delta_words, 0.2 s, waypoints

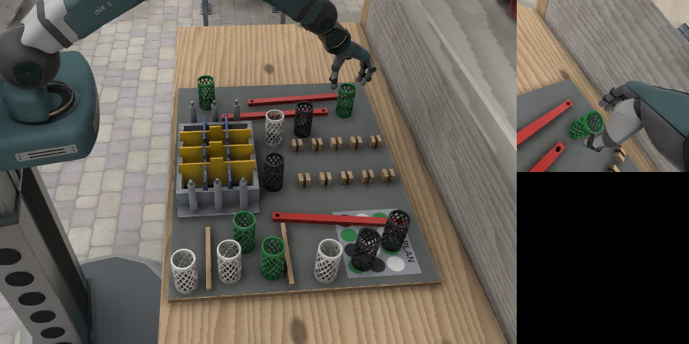R 246 724 1042, 0 100 0, 94 1 34, 63, tips 15 8 124, 23 85 126, 6 85 125. Base. Camera 843, 1 71 70, 100 -2 0

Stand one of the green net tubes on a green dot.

R right 1 down 14 near 1 tipaway 0 close 19t500511500i500489500m500488500 B500500500
